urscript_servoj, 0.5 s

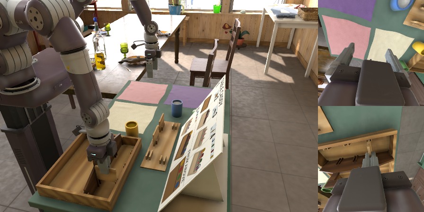R joints 18 35 39 95 -1 12 -14, 386 -292 945, 0 0 -100, -4 -100 0, 5. L joints 18 30 18 108 0 25 -18, 409 300 1048, 0 0 -100, 0 -100 0, 94. Torso joints 862. Base. Camera 695 -816 1538, -19 83 -52, 98 21 -2
servoj([0.3062, 0.6025, 0.6810, 1.6555, -0.0161, 0.2034, -0.2505]) # right
rq_move(242) # right
servoj([0.3102, 0.5228, 0.3083, 1.8788, 0.0007, 0.4319, -0.3109]) # left
rq_move(0) # left
set_torso([0.862])
set_base([0.000, 0.000, 0.0000])

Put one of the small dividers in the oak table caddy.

servoj([0.3098, 0.6390, 0.6929, 1.6324, 0.0022, 0.1710, -0.2721]) # right
rq_move(255) # right
